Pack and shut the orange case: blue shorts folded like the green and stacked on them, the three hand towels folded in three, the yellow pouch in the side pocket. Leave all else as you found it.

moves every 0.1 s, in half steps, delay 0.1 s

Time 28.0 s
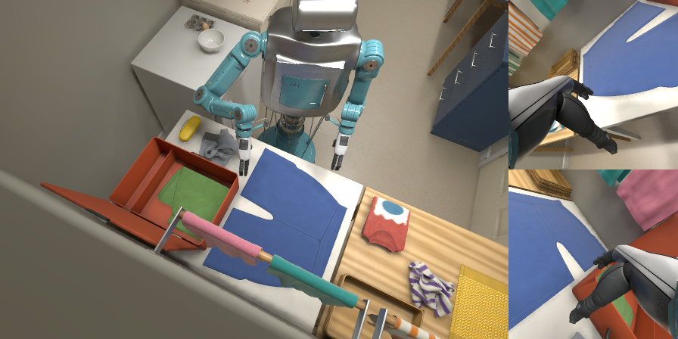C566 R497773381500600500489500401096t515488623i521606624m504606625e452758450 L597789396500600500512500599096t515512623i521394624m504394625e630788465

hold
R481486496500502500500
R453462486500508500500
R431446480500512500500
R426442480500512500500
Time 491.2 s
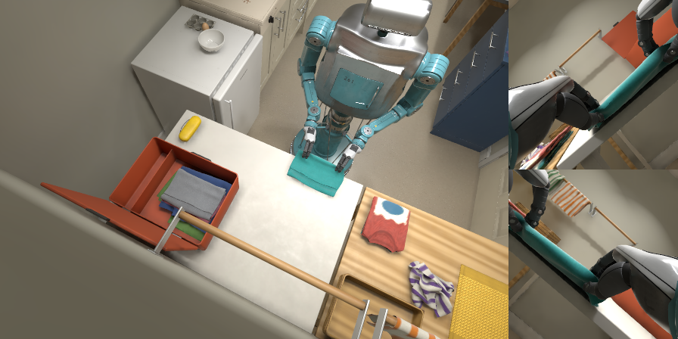C566 R569810409479569431480428434005t516537624i521558625m504556626e574790530 L608810391459569440538572557003t516464624i522446626m505445625e701790469

R493458488517504497500 L497460486512496490500e507504452
R490456485515502495500i499483493 L494456483512496490500
R488452483515502495500 L492452479514498491500
R488452481515504495500 L492452479514498491500
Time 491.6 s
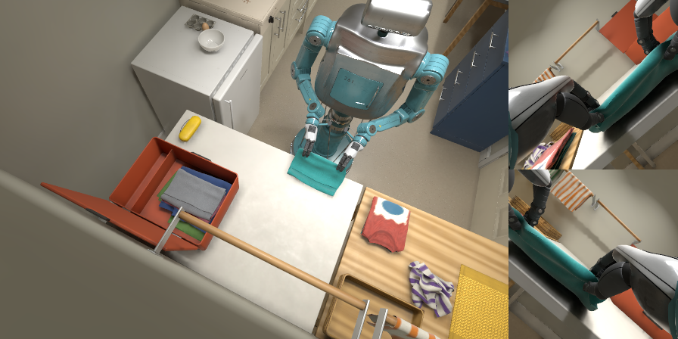C566 R568801406481577439476436427005t516537624i521557625m504556626e565791524 L606801388465577447542564565003t516464624i522447626m505446625e700791458

R489450479514504497500t503529487 L492452479511496491500
R489450479514502497500 L492450479511496491500
R487450479515502495500m501487495 L491448478512496493500
R487450479515504495500e479496434 L492450476512498493500t503469486e461496442
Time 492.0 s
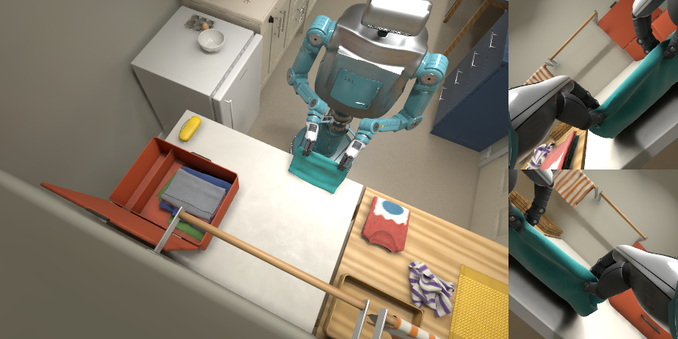C566 R566792402483583447473444421005t516537624i521557625m504556626e561791512 L604791384470583453544556570003t516464624i522447626m505446625e694791449

R487448479513504495500e472492430 L489450476512496493500e461492433
R478448477510500498500i499483493m500488494e465488435 L482450478510494493500e451488432
R464450474507498498500t503530486e461484442 L471450478505492494500e447484428
R455450472504496498500m500488494 L464450480503492497500e449474422
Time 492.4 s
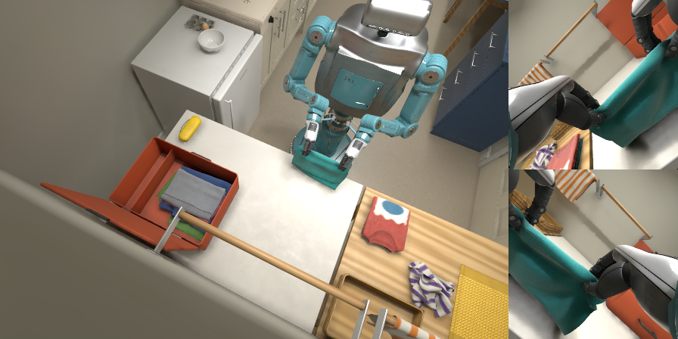C566 R562781398484587453472451417005t516536624i521556625m504555626e555789499 L600782380475587458544549575003t516464624i522447626m505446625e684789435

R454450470504496498500t503531486 L465450479504490498500e451466418
R457450470504496498500 L465450479504490498500e451460421
R457450470m501488494 L465450479504490498500e449456428
R457450470503498500500 L465450479504490498500t503469486e444458445
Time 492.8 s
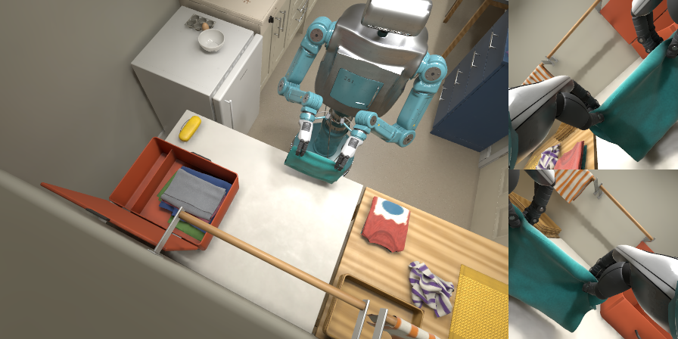C566 R554771392487588455475453415004t516536624i521555625m503555626e547784489 L593771376479589459540546579003t516464624i522447626m505446625e674781419

R455450472504496498500 L465452479503490497500
R454450470504496498500 L462452479503492497500
R457450470503498500500 L465450479503492500500
R466448469 L475448474503494500500
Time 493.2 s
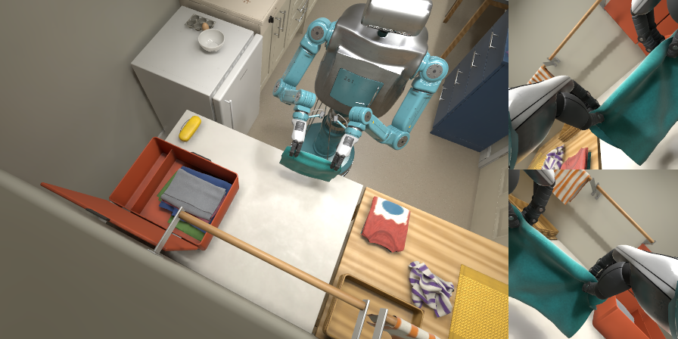C566 R546761386489590457477456413004t516536624i521555625m503554626e541777479 L586761372483590460536544582003t516464624i522447626m505446625e661774413

R476446467500500500500 L485448467
R483444465 L490446464
R486444465 L490446464
R486444465e486454454 L490446464
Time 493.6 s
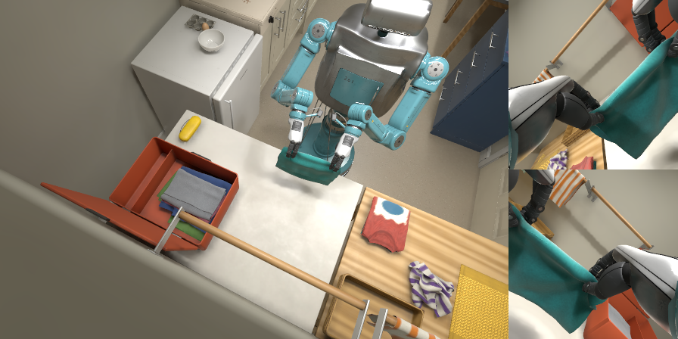C566 R543750378489590457478456413004t516536624i521555625m503554626e538769469 L583750365483590460535543583003t516464624i522447626m505446625e654766409

R485446467e482450458 L490446464e482456469
R485446467e486450459 L490444464e492446459
R486448468500502500500 L492448465e501440455
R492466479 L496466477e505460469
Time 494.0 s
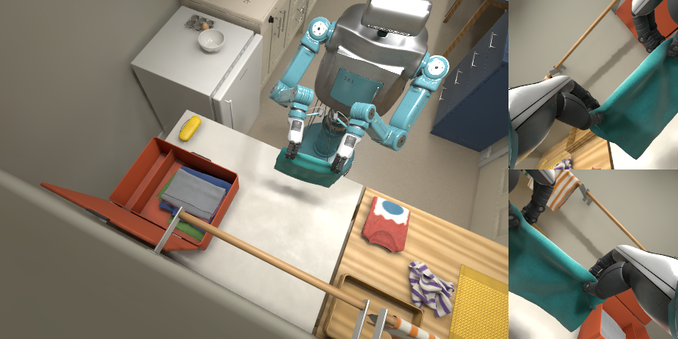C566 R540739372489590457478456413004t516536624i521555625m503554626e536760461 L580739358484590460535543583003t516464624i522447626m505446625e651755401

R494486492 Le505484489
hold
hold
hold
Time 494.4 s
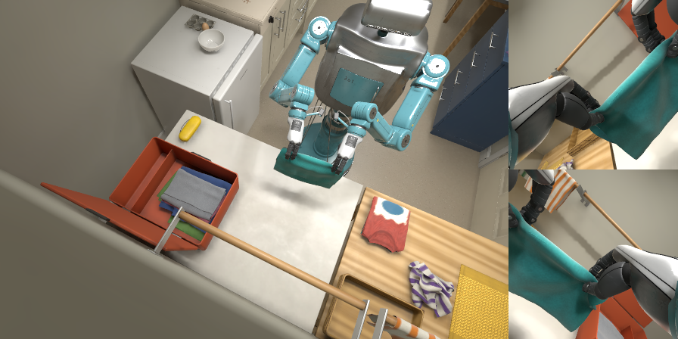C566 R540737371489590457478456413004t516536624i521555625m503554626e536758460 L580737358483590460535543583003t516464624i522447626m505446625e651753400

hold
hold
hold
hold
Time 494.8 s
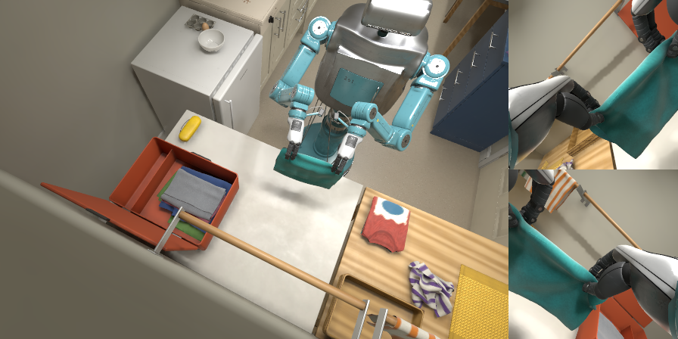C566 R540737371489590457478456413004t516536624i521555625m503554626e536758460 L580737358483590460535543583003t516464624i522447626m505446625e651753400

hold
hold
hold
hold
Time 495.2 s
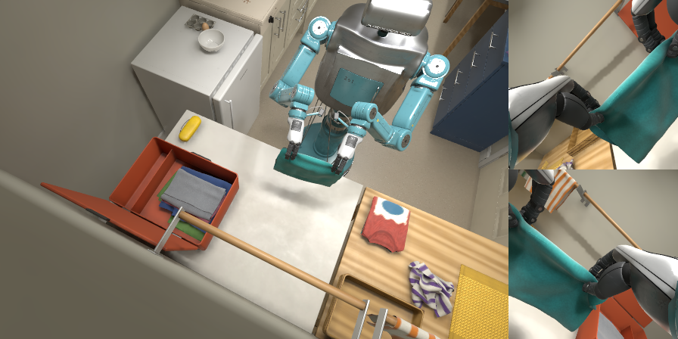C566 R540737371489590457478456413004t516536624i521555625m503554626e536758460 L580737358483590460535543583003t516464624i522447626m505446625e651753400

hold
hold
hold
hold
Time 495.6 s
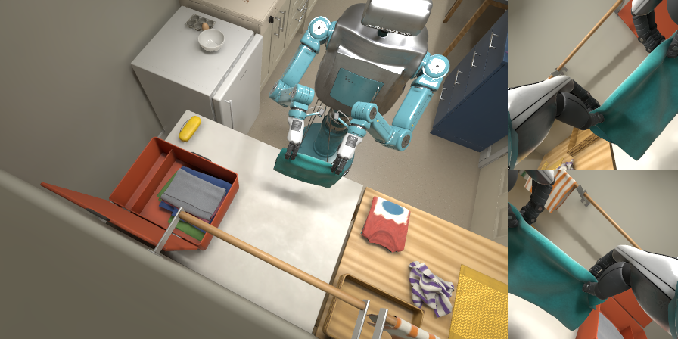C566 R540737371489590457478456413004t516536624i521555625m503554626e536758460 L580738358483590460535543583003t516464624i522447626m505446625e651753400

hold
hold
hold
hold
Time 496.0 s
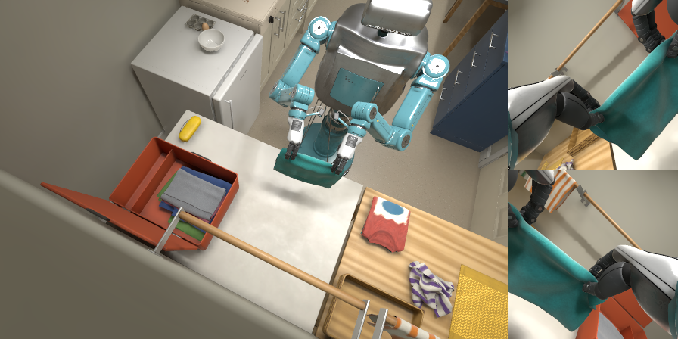C566 R540738371489590457478456413004t516536624i521555625m503554626e536758460 L580738358483590460535543583003t516464624i522447626m505446625e651753400

hold
B502498500
B506493499
L500502497 B512486497
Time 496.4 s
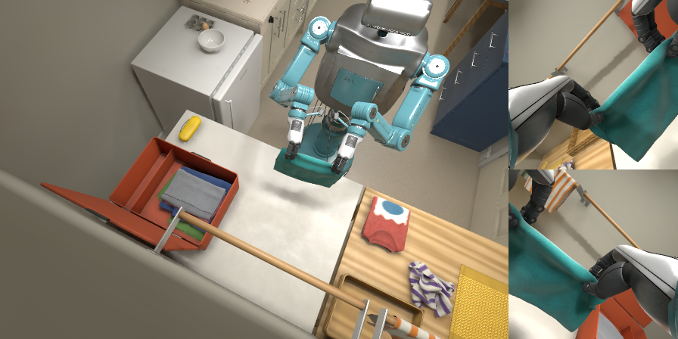C566 R539737370489590457478456413004t516536624i521555625m503554626e534758459 L579737357483590460535544583003t516464624i522447626m505446625e650753399

B518479495
B523472494
B528466493
B533460491
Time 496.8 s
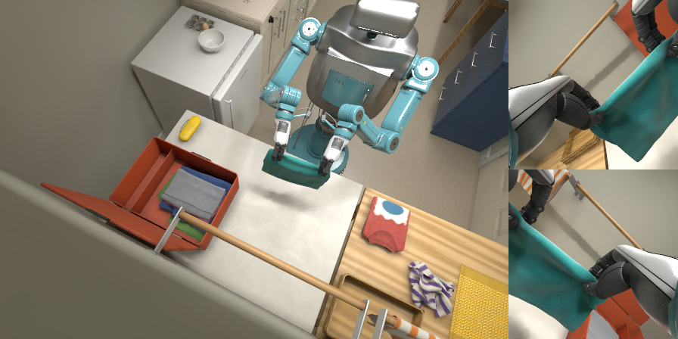C566 R522737368488590457476456414004t516536624i521555625m503554626e519758457 L562737354482590460536544582003t516464624i522447626m505446625e634753395

B537456490
B540452490
B542449489
B544448489
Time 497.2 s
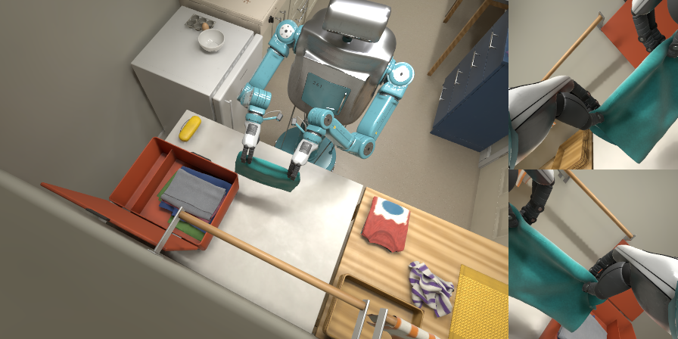C566 R492737365487590458473456414004t516536624i521555625m503554626e492758455 L531738350481590461539543581003t516464624i522447626m505446625e604753389

B544447488
B544447489
B542449489
B540452489
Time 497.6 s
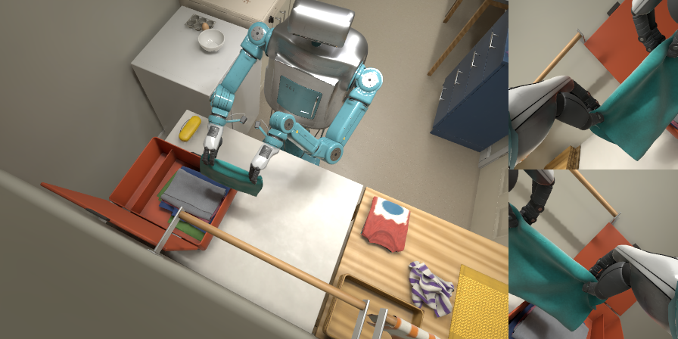C566 R458738363486590458470456415004t516536624i521555625m503554626e462758452 L496738347480590461542543580003t516464624i522447626m505446625e572753383

B537455490
B534459491
R499500501 B530464493
B525470494
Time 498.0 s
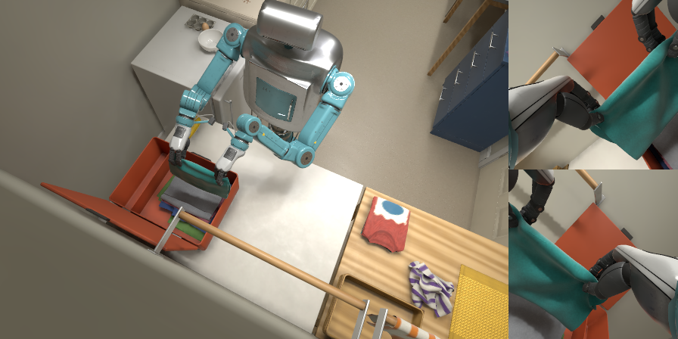C566 R431738363485590459468456416004t516536624i521555625m503554626e437758452 L469738345479590462544543579003t516464624i522447626m505446625e546753379

B520477495
B514484496
B507492498
hold
